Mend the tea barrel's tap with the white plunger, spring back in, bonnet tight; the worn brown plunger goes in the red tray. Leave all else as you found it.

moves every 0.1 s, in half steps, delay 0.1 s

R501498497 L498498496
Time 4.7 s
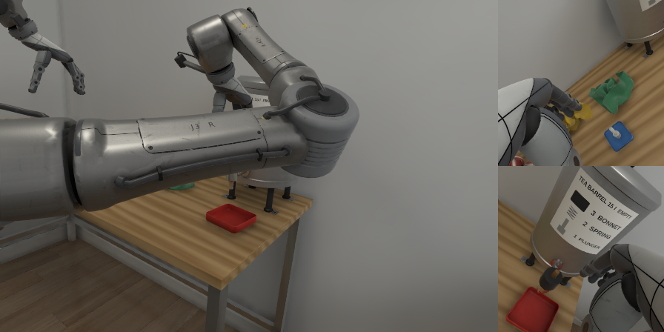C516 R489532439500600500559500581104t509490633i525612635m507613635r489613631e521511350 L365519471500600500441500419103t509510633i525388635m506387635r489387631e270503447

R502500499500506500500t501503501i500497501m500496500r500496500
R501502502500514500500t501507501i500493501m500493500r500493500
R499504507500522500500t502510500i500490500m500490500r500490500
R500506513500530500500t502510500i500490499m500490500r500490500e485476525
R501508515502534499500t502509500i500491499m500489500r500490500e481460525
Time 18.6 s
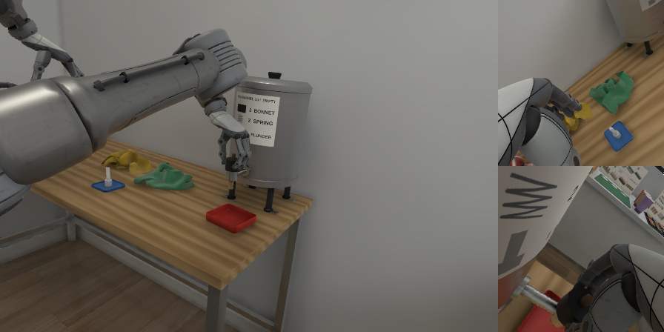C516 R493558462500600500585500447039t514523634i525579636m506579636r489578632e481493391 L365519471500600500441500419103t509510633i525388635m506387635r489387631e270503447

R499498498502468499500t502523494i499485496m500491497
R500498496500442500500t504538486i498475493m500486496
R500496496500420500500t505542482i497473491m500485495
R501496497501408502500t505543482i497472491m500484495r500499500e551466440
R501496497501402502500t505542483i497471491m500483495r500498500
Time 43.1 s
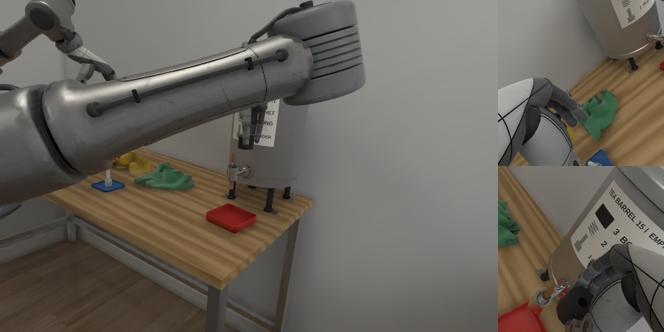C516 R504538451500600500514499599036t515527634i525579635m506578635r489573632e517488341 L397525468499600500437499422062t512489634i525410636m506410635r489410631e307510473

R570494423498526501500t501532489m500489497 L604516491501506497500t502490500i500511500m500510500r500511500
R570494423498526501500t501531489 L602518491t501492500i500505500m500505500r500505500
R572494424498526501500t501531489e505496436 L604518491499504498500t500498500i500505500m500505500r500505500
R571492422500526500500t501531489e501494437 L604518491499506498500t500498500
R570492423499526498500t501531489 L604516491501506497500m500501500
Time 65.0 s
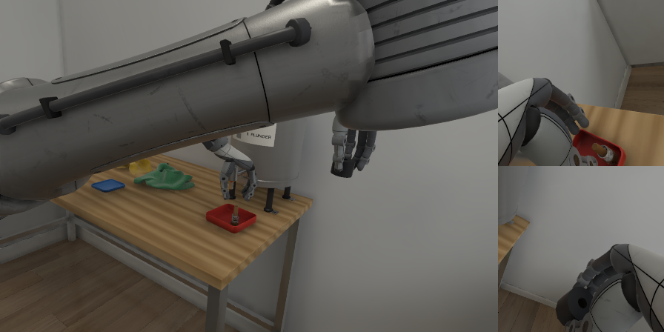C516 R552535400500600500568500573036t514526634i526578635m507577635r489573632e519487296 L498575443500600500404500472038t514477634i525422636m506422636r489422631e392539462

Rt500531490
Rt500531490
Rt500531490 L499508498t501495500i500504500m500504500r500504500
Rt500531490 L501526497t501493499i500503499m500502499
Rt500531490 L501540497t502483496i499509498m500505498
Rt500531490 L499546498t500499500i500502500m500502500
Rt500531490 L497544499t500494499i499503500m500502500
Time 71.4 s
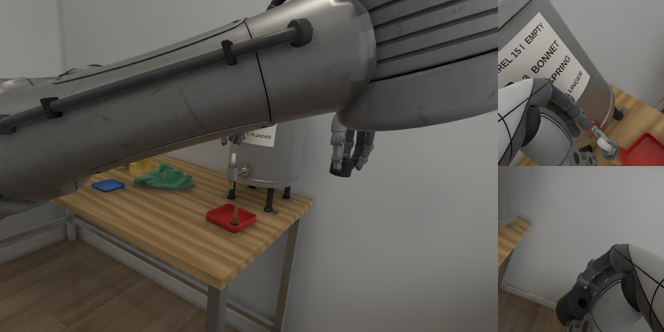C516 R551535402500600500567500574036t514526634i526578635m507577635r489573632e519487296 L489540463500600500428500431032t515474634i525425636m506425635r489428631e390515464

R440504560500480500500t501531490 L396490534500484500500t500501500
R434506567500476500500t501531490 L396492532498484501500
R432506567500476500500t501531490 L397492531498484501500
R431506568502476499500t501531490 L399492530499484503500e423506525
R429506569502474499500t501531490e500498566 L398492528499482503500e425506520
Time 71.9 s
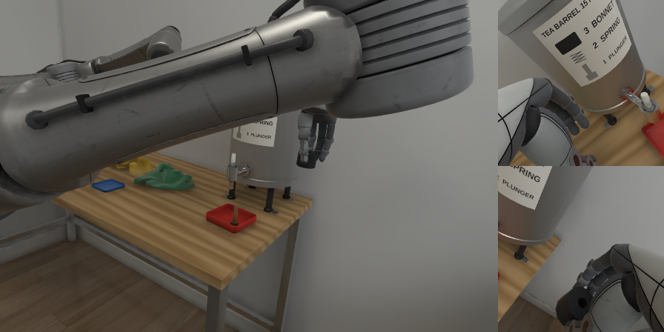C516 R535537419500600499551501586036t514526634i526578635m507577635r489573632e521486308 L462538472501600501439501421036t514475634i525424635m506423635r489423631e368515474

R430506571501474502500t501531490 L396492529499482503500e420504518
R430504571501474502500t501531490 L396492532499484503500
R429506569502476499500t501531490 L397492531499484503500
R429506569502476499500t501531490 L397492531499484503500e406474502
R431506568502476499500t501531490 L399492530498484501500e402474498
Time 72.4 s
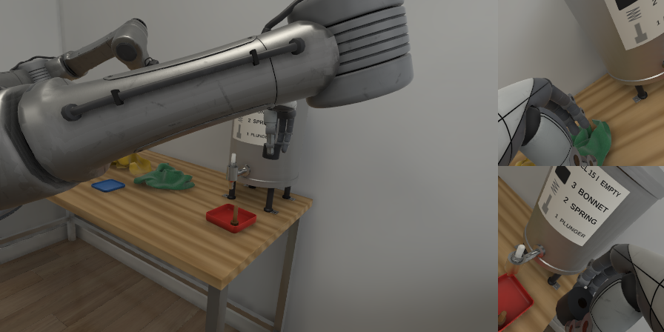C516 R516539438500600500529500596036t514526634i526578635m507577635r489573632e520486326 L435536481501600500452501412036t514475634i525424635m506423635r489423631e345515479

R431506568502476499500t501531490 L403492528500484500500
R432508567501476502500t501531490 L416494524501486502500
R436512566501480502500t501531490 L434494520499490503500
R444512555502484499500t501531490 L459496511499494503500
R457510540502490499500t501531490e482508551 L481498502
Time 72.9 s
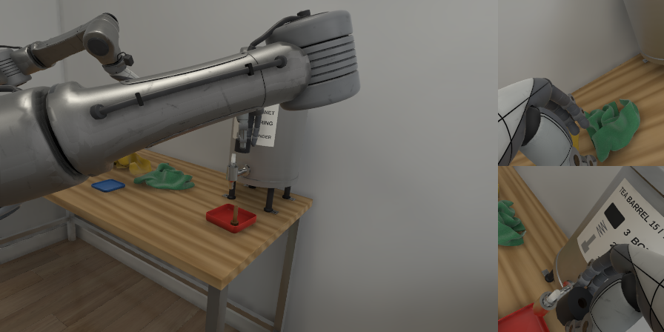C516 R497542459500600499507501600036t514526634i526578635m507577635r489573632e516490349 L412535488500600500463500407036t514475634i525424635m506423635r489423631e320510477

R475506523503494501500t501531490e487504533
R490502507t501531490e495506518 L503496496500500500500
R497498499t501531490 L503498496
Rt501531490
Rt501531490
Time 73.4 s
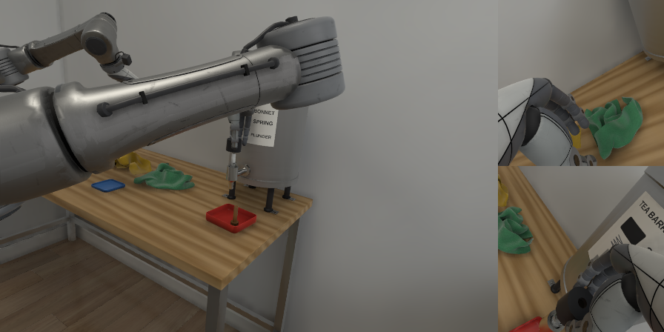C516 R493543462500600500504500600036t514526634i526578635m507577635r489573632e514490353 L412534488500600500464500407036t514475634i525424635m506423635r489423631e320510477

Rt501531490
R500498496t501531490
R502498495t501531490 L502498495
Rt501531490
Rt501531490
Rt501531490
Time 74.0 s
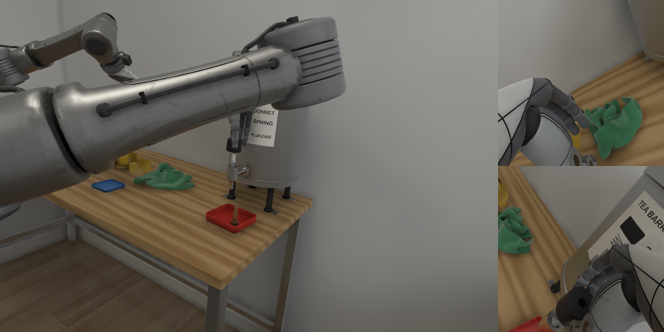C516 R494543462500600500504500600036t514526634i526578635m507577635r489573632e514491352 L412535488500600500464500407036t514475634i525424635m506423635r489423631e320510477

Rt501531490
R500502496t501531490
R501516497t501531490
R501530497t501531490
R499538498t501531490
R499538498t501531490
R499534498t501531490
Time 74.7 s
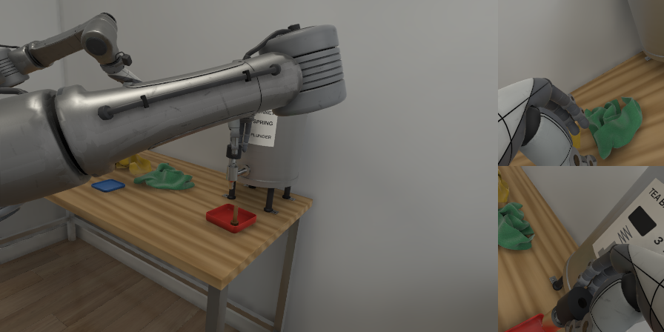C516 R494550462500600500504500600036t514526634i526578635m507577635r489573632e515494353 L412535488500600500464500407036t514475634i525424635m506423635r489423631e320510477

R499528498t501531490
R498522496t501531490
R498516496t501531490
R499508498t501531490
Rt501531490
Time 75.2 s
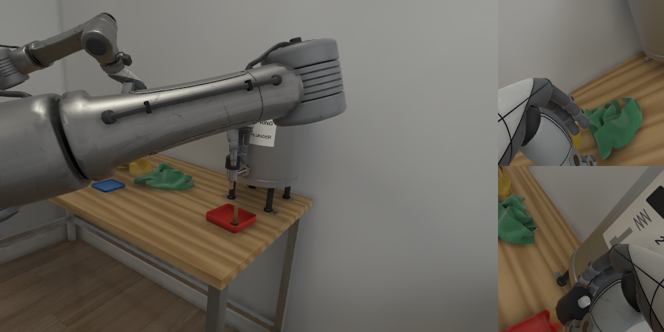C516 R494556462500600500504500600036t514526634i526578635m507577635r489573632e516496353 L412535488500600500464500407036t514475634i525424635m506423635r489423631e320510477

Rt501531490
Rt501531490
R500504496500504500500t501531490
R498504496498530501500t501531490
R496504497497558499500t501531490m500489496
R496502497499580498500t501532490
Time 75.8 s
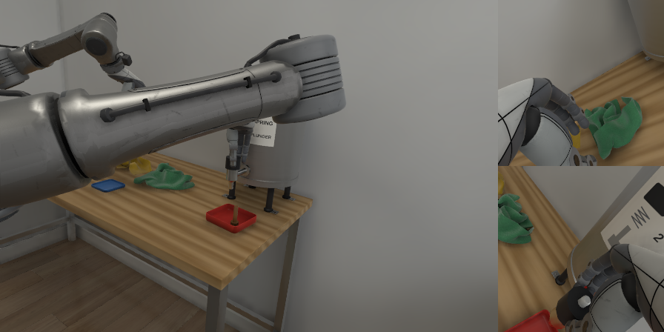C516 R494556462499600500519500598036t514526634i526578635m507577635r489573632e513491355 L412534487500600500464500407036t514475634i525424635m506423635r489423631e320510477

R496502497499594498500t501532489e438436556
R495502498499600498500t502533489i497478494
R496500500499600498500t502533488i497477493
R497500499499600498500t502534488
R497500499499600498500t502534488
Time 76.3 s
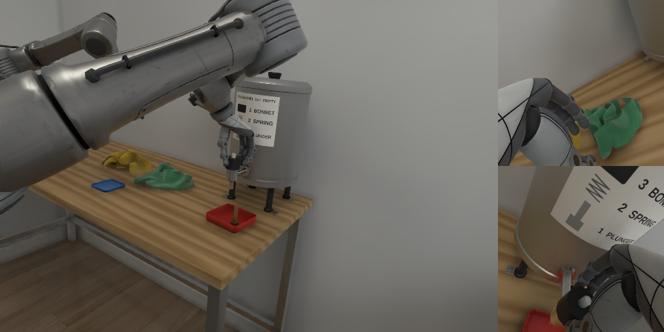C516 R493556462499600500588501548036t514526634i525578635m507577635r489573632e496480372 L412534488500600500464500407036t514475634i525424635m506423635r489423631e321510477

R497502499499600498500t502535488
R498500501499600498500t502535488
R500500500497594499500t502534488
R499502498497582499500t502534488
R499500498499550498500t502534488
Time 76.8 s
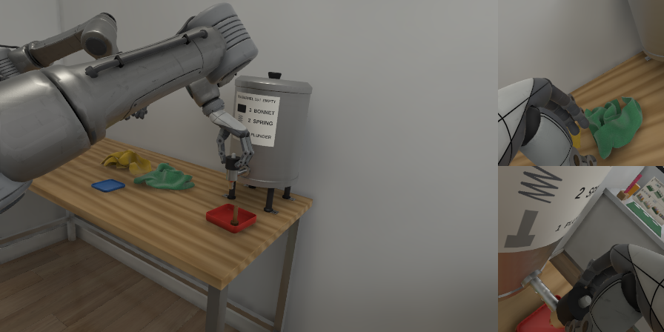C516 R493557462500600500592500460036t514526634i525578635m507577635r489573632e481488390 L412535488500600500464500407036t514475634i525424635m506423635r489423631e321510477

Rt502533489
Rt502533489
Rt502533489
Rt501525493i498483496m500492498
Rt500509498i499494499m500497499
Rt500499500i500501500m500501500
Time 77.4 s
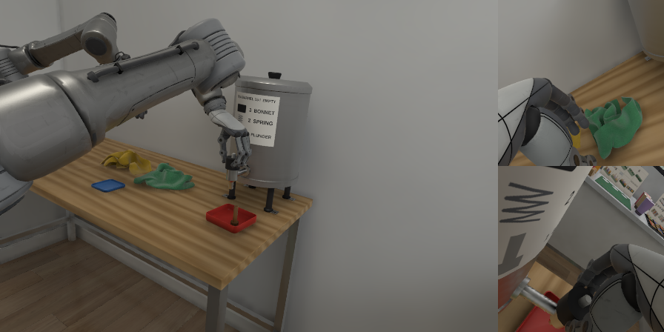C516 R493557462500600500585500448037t514525634i525578635m507578635r489573632e480490391 L412534488500600500464500407036t514475634i525424635m506423635r489423631e321510477

R501500497500498500500r500501500
R501500497500494500500t500499500r500502500
R500498496501470502500i500501500m500501500e511482486
R500498496501442502500t500498500i500502500m500503500r500504500
R500496496502420499500t499492500i500506500m500507500r500508500
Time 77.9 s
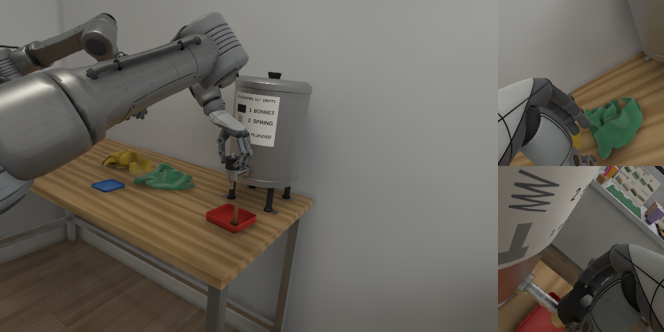C516 R493557462500600499595500469042t514523634i525581635m507581635r489575632e483485387 L412535488500600500464500407036t514475634i525424635m506423635r489423631e321510477

R500496496502408499500t499492500i500506500m500507500r500510500
R502496495501404502500t499495500i499504500m500504500
R502496495501402502500t500499500i499500500m500499500
R502498495501402502500t500501500i500498500
R502498495501402502500i500498500
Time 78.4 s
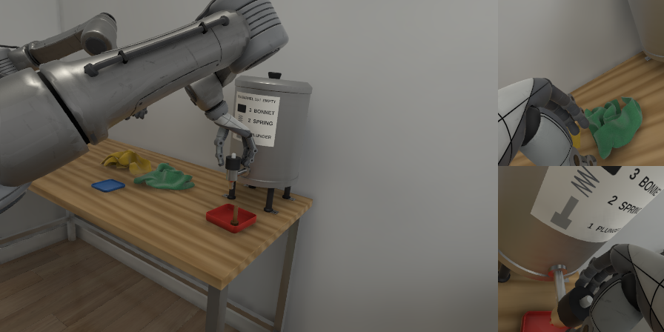C516 R493557462500600499588500548054t513516634i525586635m507586635r489585632e495479372 L412534488500600500464500407036t514475634i525424635m506423635r489423631e321510477

R503498496501402502500e566534433
R503496496503404501500
R503496496504408503500
R505498497502420504500
R506498499502452504500
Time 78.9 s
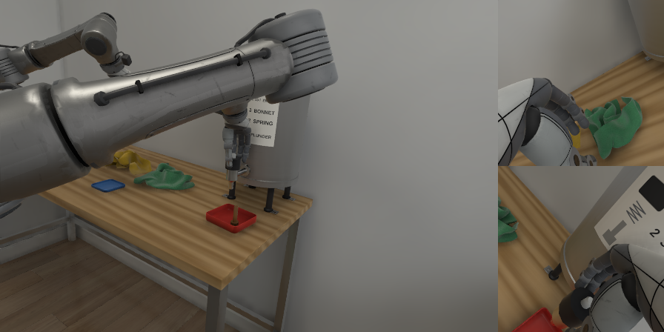C516 R493556462501600499518501598052t513517634i525585635m507585635r489585632e512489356 L412534488500600500464500407036t514475634i525424635m506423635r489423631e320510477

hold
R501498497501498502500
hold
hold
R499500498t500502500i500498500m500499500r500498500
Rt501505500i500495500m500495500r500494500
